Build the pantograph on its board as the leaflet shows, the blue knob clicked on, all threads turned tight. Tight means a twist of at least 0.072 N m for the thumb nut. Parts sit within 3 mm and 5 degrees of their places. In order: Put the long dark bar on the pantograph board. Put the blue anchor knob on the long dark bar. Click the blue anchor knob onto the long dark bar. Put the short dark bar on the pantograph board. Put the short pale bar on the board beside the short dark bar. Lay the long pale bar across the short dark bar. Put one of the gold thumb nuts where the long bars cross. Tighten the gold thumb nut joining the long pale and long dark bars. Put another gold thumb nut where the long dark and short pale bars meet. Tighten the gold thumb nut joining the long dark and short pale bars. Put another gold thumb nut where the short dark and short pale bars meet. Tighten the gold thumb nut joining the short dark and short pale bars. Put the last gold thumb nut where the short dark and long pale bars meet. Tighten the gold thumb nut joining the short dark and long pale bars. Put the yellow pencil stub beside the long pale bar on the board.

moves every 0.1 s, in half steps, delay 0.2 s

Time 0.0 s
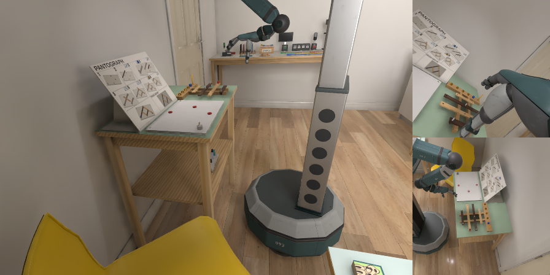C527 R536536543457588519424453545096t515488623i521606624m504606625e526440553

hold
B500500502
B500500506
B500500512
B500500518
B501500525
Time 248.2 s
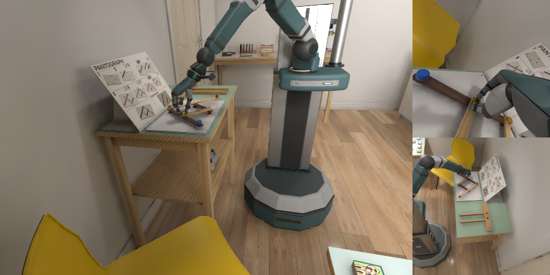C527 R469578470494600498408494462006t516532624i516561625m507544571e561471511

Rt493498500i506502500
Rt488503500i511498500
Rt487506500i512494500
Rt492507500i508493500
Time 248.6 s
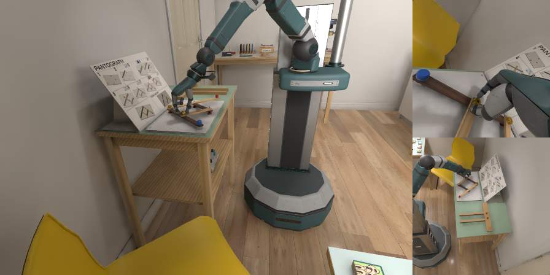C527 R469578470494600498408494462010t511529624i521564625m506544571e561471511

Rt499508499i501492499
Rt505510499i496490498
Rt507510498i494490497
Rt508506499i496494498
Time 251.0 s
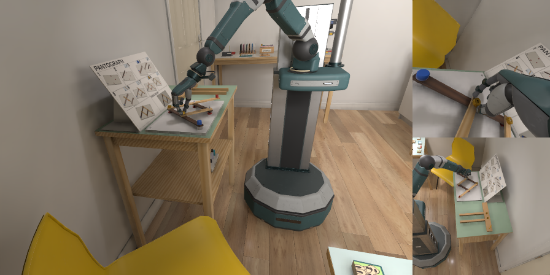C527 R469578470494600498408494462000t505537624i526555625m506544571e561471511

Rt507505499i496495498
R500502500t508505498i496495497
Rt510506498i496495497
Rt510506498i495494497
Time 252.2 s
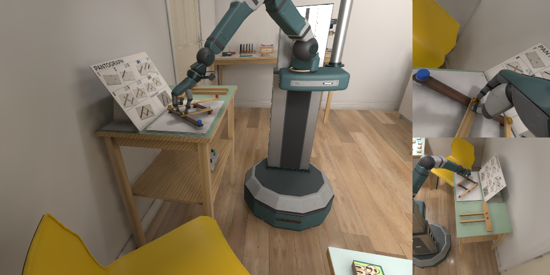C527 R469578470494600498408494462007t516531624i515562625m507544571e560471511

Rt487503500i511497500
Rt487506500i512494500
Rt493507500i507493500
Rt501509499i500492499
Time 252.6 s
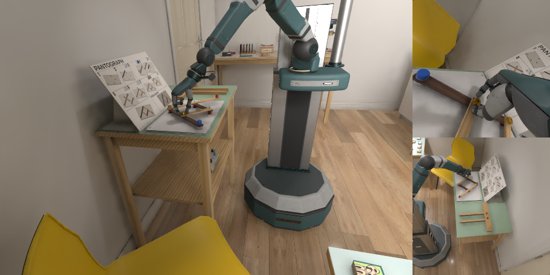C527 R469578470494600498408494462009t507530624i524563625m506544571e560471511

Rt507510499i495490498
Rt507510498i494491497
Rt508505499i496494498
Ri496495498
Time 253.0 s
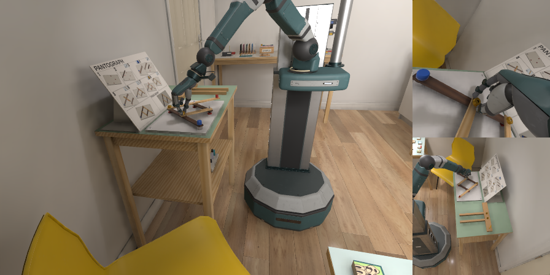C527 R469578470494600498408494462000t505537624i527555625m506544571e561471511

Rt508505499
Rt509505498i496495497
Rt509506498i495494497
Rt510507498i495494497
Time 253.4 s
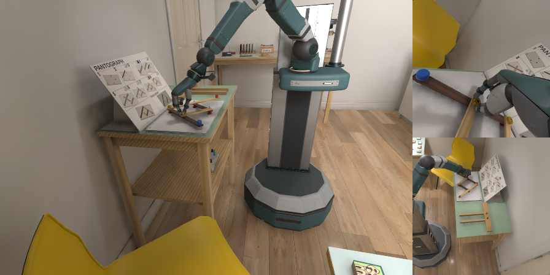C527 R469578470494600498408494462000t506536624i524557626m506544571e560471511

Rt510508497i495493497
Rt509509497
hold
Rt503498500i499502500
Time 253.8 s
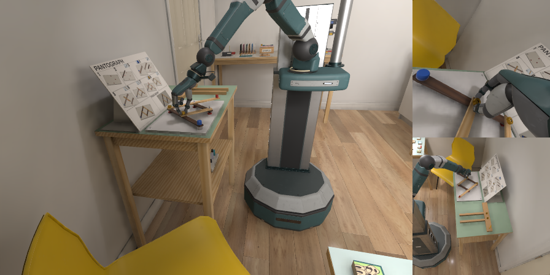C527 R469578470494600498408494462004t513533624i517560625m506544571e560471511

Rt502495500i499505500
Rt500495500i500504500
Rt494498500i505502500
Rt488502500i510499500
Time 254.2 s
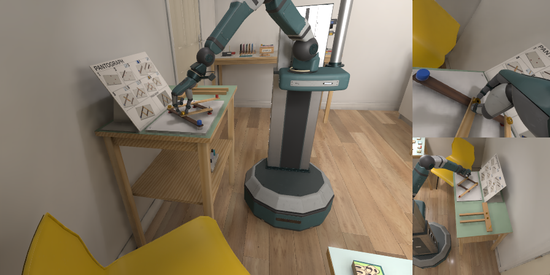C527 R469578470494600498408494462008t517530624i515563625m507544571e560471511

Rt486506500i512495500
Rt491507500i509494500
Rt498508499i503493499
Rt505509499i497491498
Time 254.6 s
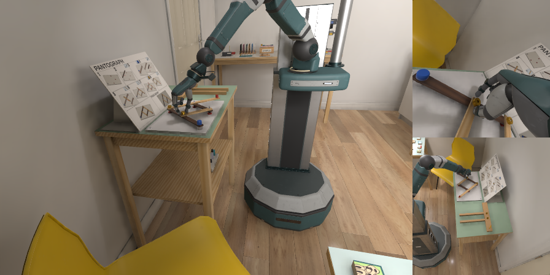C527 R469578470494600498408494462006t504531624i526562625m506544571e561471511

Rt508510499i495490498
Rt508506500i496493499
Ri496494498
Rt508505498
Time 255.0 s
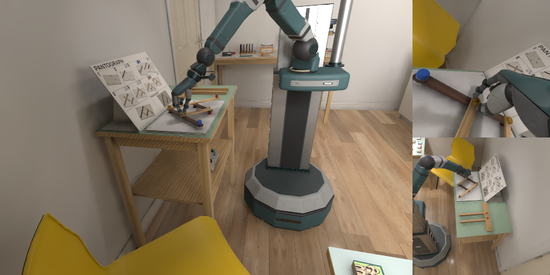C527 R469578470494600498408494462000t505537624i526556625m506544571e561471511

Rt508505498i495495497
Rt509505498i495494497
Rt510506498i495494497
Rt510507497i495493497
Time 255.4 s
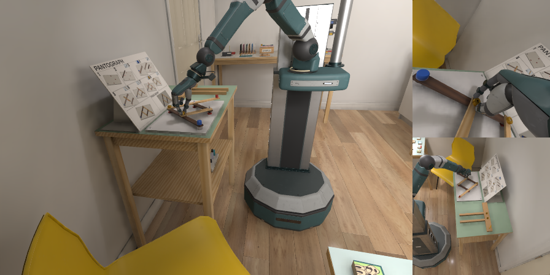C527 R469578470494600498408494462001t507535624i523558625m506544571e560471511

Rt510509497
hold
Rt504499500i499501500
Rt502496500i499504500
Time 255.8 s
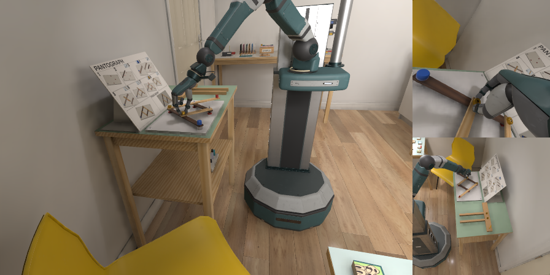C527 R469578470494600498408494462004t515533624i516560625m507544571e560471511

Rt501495500i500505500
Rt497497500i503503500
Rt490500500i508500500
Rt487504500i512496500
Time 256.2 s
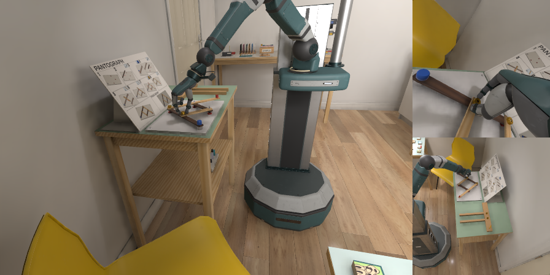C527 R469578470494600498408494462010t517529624i515564625m507544571e560471511

Rt487506500i511494500
Rt494508499i505493499
Rt502509499i499492498
Rt508510499i495490498
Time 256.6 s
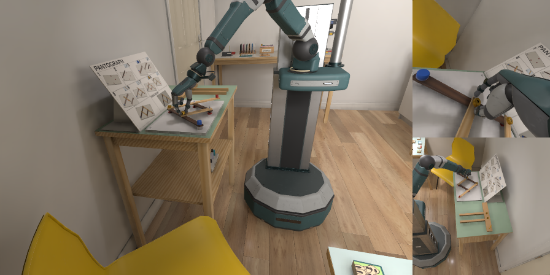C527 R469578470494600498408494462003t502533624i529559625m506544571e561471511

Rt509507500
Ri496494498
Rt508505499i496495498
Ri495495497
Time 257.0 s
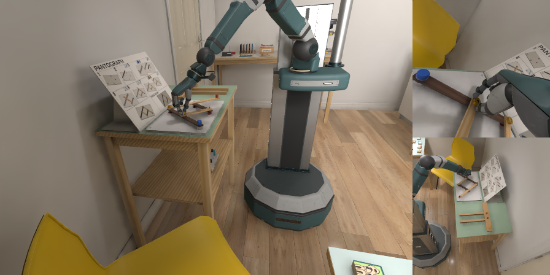C527 R469578470494600498408494462000t506537625i526556625m506544571e561471511

Rt509505498i495495497
Rt510506497i495494497
Rt510507497i495493497
Rt510508497
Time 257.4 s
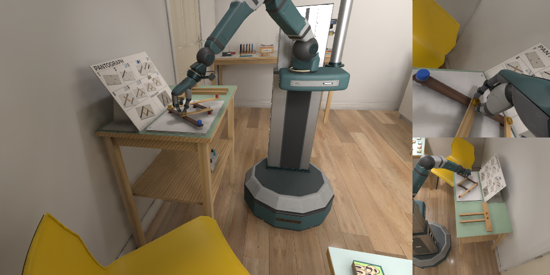C527 R469578470494600498408494462001t508535624i521558625m506544571e560471511

hold
Rt504500500i499501500
Rt503498500i499503500
Rt502496500i499505500
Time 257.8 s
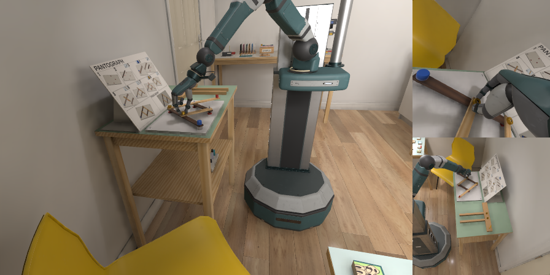C527 R469578470494600498408494462005t515532624i516560625m506544571e560471511

Rt499496500i501504500
Rt493498500i506502500
Rt488502500i511498500
Rt487506500i512494500
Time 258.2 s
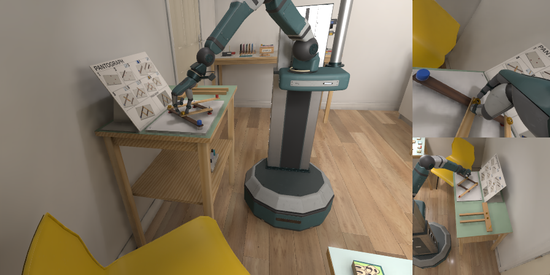C527 R469578470494600498408494462010t516529624i516564625m507544571e561471511

Rt491507500i507493500
Rt499509499i501492499
Rt505510499i496490498
Rt508510498i495490497
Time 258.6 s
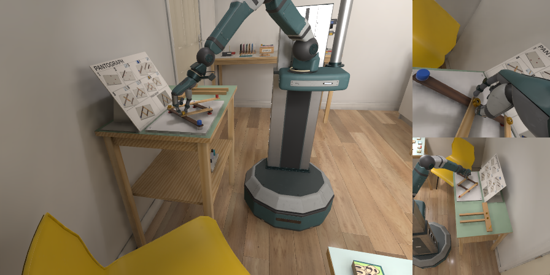C527 R469578470494600498408494462003t502534624i528559625m506544571e561471511

Rt508505499i496494498
Rt508505499i496495498
Rt508505499i496495498
Rt509505498i496495497
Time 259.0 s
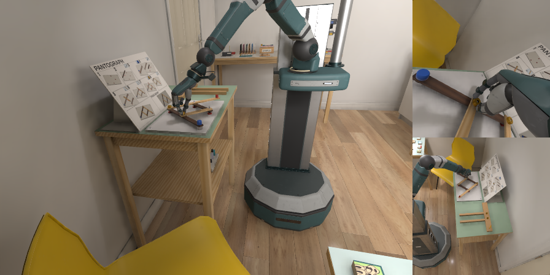C527 R469578470494600498408494462000t505537624i525556625m506544571e560471511

Rt509506498i495494497
Rt510507498i495494497
Rt510508498i496493498
Rt509509497i497492497
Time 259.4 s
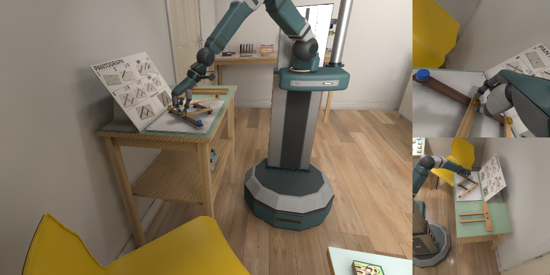C527 R469578470494600498408494462002t508534624i521558625m506544571e560471511

Rt508509497
Rt504498500i499501500
Rt502496500i499505500
R500500500t500496500
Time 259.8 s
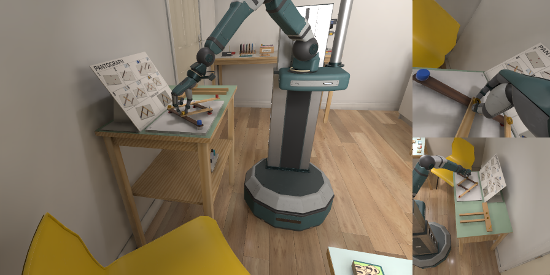C527 R469578470494600498408494462004t515533624i516560625m507544571e560471511

Rt495497500i503503500
Rt490501500i509499500
Rt487505500i513495500
Rt489507500i510494500
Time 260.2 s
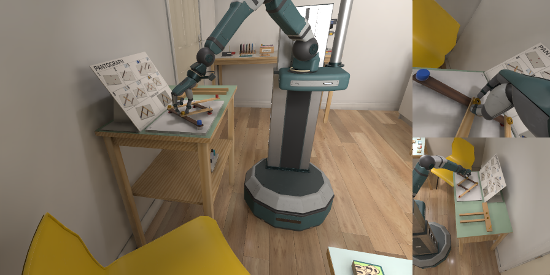C527 R469578470494600498408494462011t514529624i517564625m507544571e560471511

Rt496507499i504493499
Rt503509499i498491498
Rt507510498i495490497
Rt508506499i495493498
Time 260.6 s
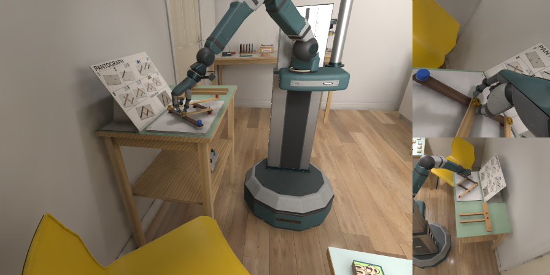C527 R469578470494600498408494462000t503535624i528558625m506544571e560471511

Rt508505499
Ri496495498
Rt508505499
Rt509506498i496494497
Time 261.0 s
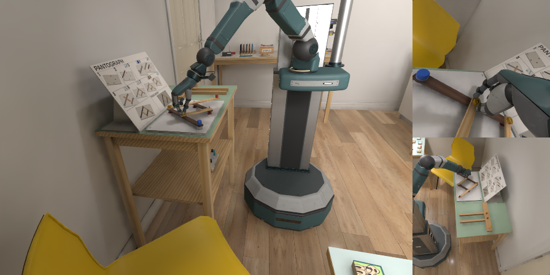C527 R469578470494600498408494462000t506537624i524556625m506544571e560471511

Rt510506498i495494497
Rt510507497i495493497
Rt510508497i496493497
hold
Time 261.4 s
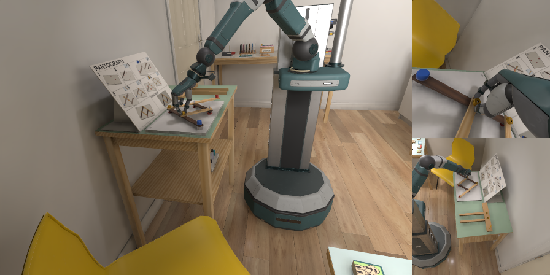C527 R469578470494600498408494462003t509534624i520559625m506544571e560471511

Rt504500500i498501500
Rt503497500i499504500
Rt502496500i499505500
Rt498497500i502504500
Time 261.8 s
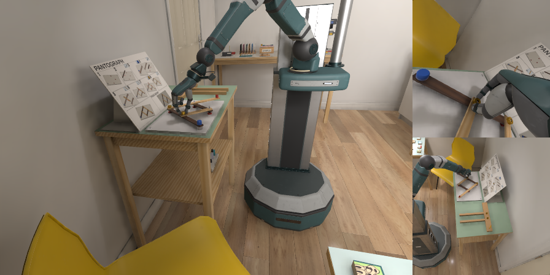C527 R469578470494600498408494462006t516531624i515561625m507544571e560471511

Rt492499500i507501500
Rt487503500i512497500
Rt487506500i512494500
Rt493507500i507493500
